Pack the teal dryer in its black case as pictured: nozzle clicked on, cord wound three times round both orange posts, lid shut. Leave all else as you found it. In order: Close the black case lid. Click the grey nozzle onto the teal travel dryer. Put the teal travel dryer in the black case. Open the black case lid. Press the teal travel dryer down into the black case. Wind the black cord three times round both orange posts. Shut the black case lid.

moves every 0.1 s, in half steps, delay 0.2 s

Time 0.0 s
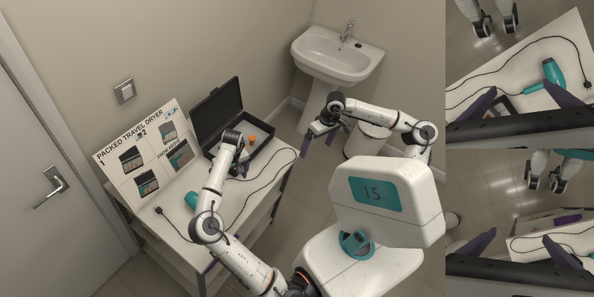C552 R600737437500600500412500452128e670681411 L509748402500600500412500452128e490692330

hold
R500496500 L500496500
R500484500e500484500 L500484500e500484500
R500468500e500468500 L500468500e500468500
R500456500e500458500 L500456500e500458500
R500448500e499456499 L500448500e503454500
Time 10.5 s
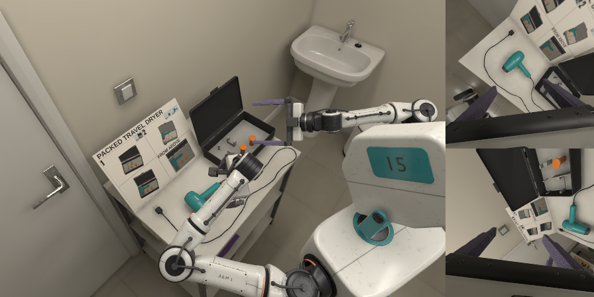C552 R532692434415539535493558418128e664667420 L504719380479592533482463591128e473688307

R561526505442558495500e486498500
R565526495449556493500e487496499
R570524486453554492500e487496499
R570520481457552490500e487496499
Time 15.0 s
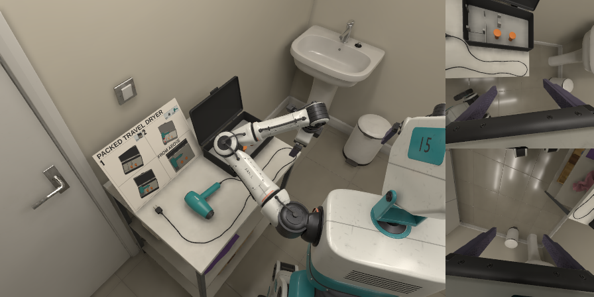C552 R667701417517593533411500546128e720665367 L581719441507592539548463579128e508688408

B558500500
B563500499
B565500499
B566500499
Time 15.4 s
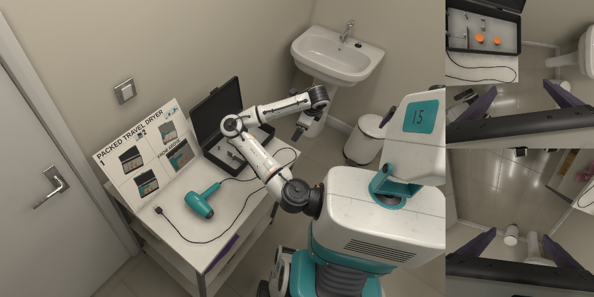C552 R673701442517593533412500547128e726665391 L587719465507592539548463580128e514688432

B565500500
B562500500
B556500499
B550500499
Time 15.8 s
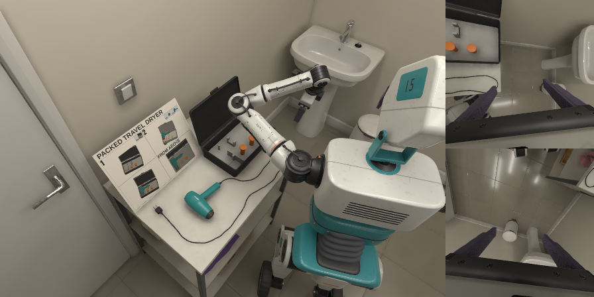C552 R680701466517593533412500547128e733665419 L593719490507592539548463580128e521688460

B542500500
B532500500
B522500500
B511500500
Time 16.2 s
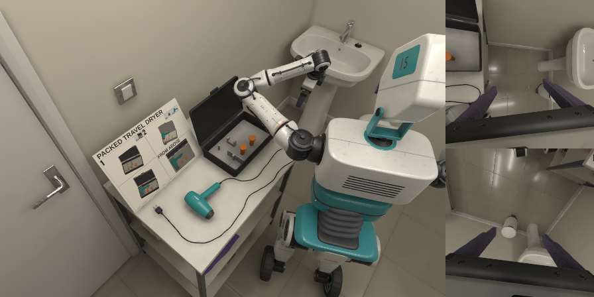C552 R685701488517593533412500547128e738665437 L599719512507592538548463580128e526688478

B503500502
B499500507
B499500515
B500500523
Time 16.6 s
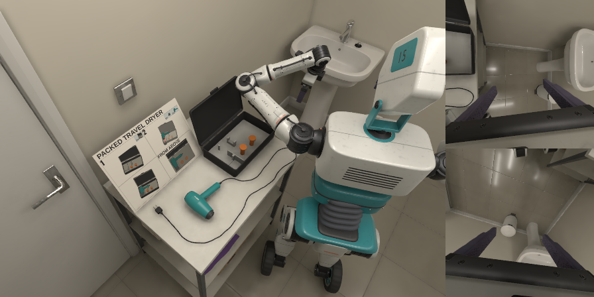C552 R685701491517593533411500546128e738665441 L599719514507592539548463580128e526688480

L499500501 B501500531
R499500501 L497500500 B501500538
B500500544
B500500550
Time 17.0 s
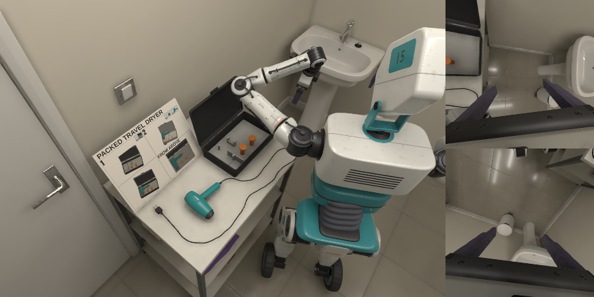C552 R676701495514593535407500538128e733665450 L587719510503592539540463584128e518688470

B500500556
B500500562
R497500500 L499500499 B500500567
B500500571
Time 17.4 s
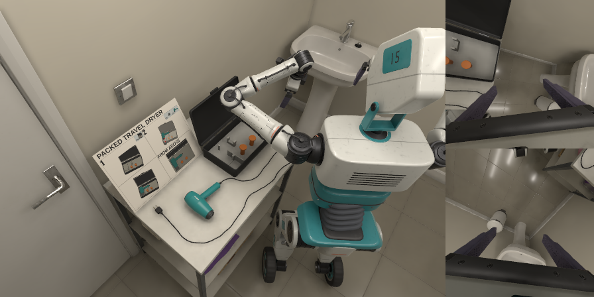C552 R661701501509593536403500524128e722665467 L571719503498592539528463589128e507688451

B500500574
B500500578
B500500580
B500500582
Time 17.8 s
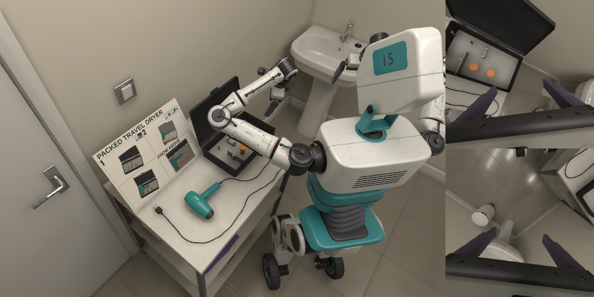C552 R635701506501593537400500503128e702665487 L548719488489592538508463592128e496688422

B500500583
B500500583
B500500582
B500500581
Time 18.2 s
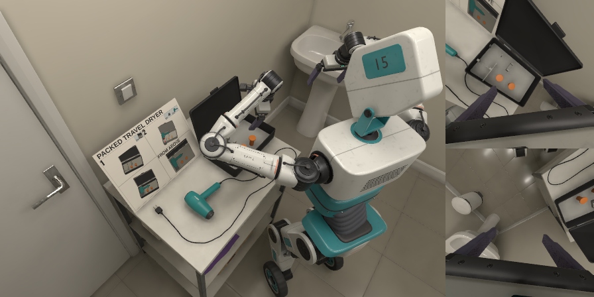C552 R607701504492593536403500478128e676665502 L526719465480592534484463591128e493688388

B500500580
B500500577
B500500573
B500500569
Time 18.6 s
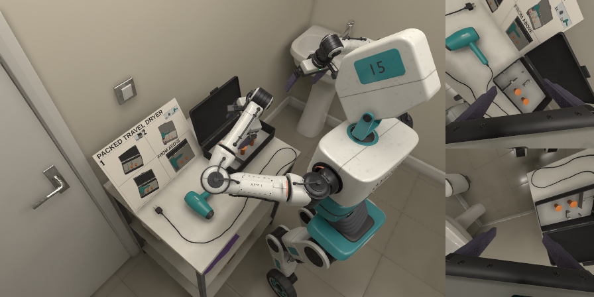C552 R580701496483593533411500454128e648665511 L512719438472592528462463585128e498688356

B500500565
B500500561
B500500555
R501500501 B500500548
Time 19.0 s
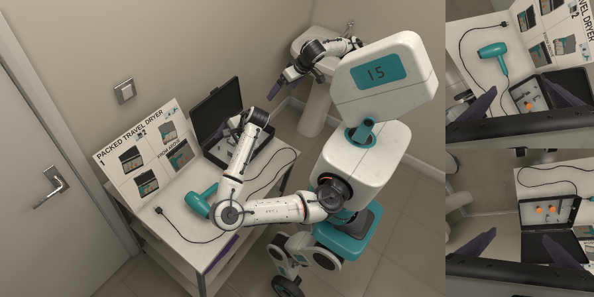C552 R558701482476593529424500435128e624665512 L504719410467592521444463574128e508688330

B500500542
L500500503 B500500535
B500500528
B500500521
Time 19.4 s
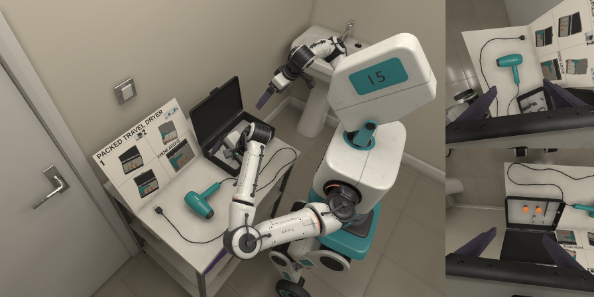C552 R547701473473593525432500427128e608665511 L503719395464592517435463567128e517688315

R501500501 B500500513
B500500506
hold
hold
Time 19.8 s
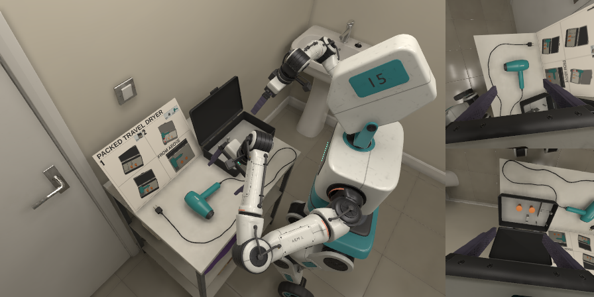C552 R543701468471593524436500423128e603665510 L503719388463592515432463563128e521688311

R488498507499500499500e503492497 L497512503e503496497
R471494517496500496500e505480491 L492526509500502500500e504494493
R447488527494500492500e502468483 L486544515500504500500e501506496
R428484536493500490500e493464472 L484558520500504500500
